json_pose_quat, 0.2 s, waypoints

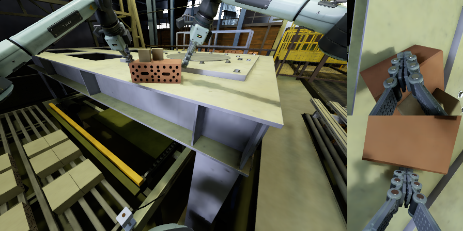R 725 -169 1073, 40 24 -88, 91 -23 35, 0. L 786 77 1068, 58 -18 -80, 78 -20 60, 0. Camera 158 -14 1170, 82 -15 -55, -17 -98 0
{"right": {"position": [0.725, -0.169, 1.073], "rotation": [0.037, 0.749, 0.618, 0.238], "gripper": 0.000}, "left": {"position": [0.786, 0.077, 1.068], "rotation": [0.259, 0.751, 0.579, 0.183], "gripper": 0.000}}

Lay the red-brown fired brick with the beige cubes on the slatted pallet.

{"right": {"position": [0.699, -0.162, 1.080], "rotation": [0.030, 0.759, 0.600, 0.250]}, "left": {"position": [0.767, 0.042, 1.075], "rotation": [0.276, 0.777, 0.542, 0.160]}}
